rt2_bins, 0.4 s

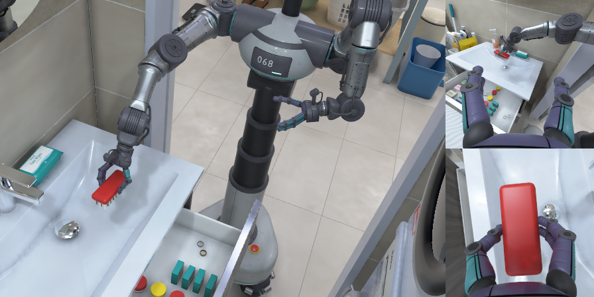R 556 -245 985, 55 -5 -83, -9 -100 0, 38, tips 0 -24 95, 8 26 96, -8 26 96. L 308 80 1177, 37 -90 -22, -92 -39 7, 83, tips 0 50 96, 8 -49 97, -8 -49 97. Camera 1209 181 1881, -70 -17 -69, -35 93 13

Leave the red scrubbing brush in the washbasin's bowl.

0 128 128 107 128 128 128 184 128 128 128 128 128 128 128 128 128 128 128 107 128 128 128 0 128 128 128 128 128 128 128 128 128
